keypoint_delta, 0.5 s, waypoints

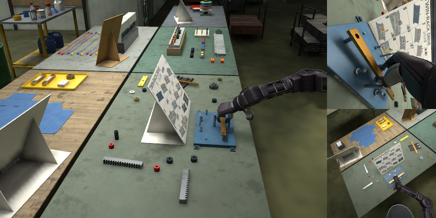R 254 688 1192, -2 91 42, -99 -7 11, 6, tips 13 26 104, 13 51 105, 6 38 53, -9 36 47, -18 35 43. Base. Camera 739, -1 46 89, 100 2 0

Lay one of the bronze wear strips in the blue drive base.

R501505499494500502506500500t503530486i506471484r500499500l501499501 B500500500
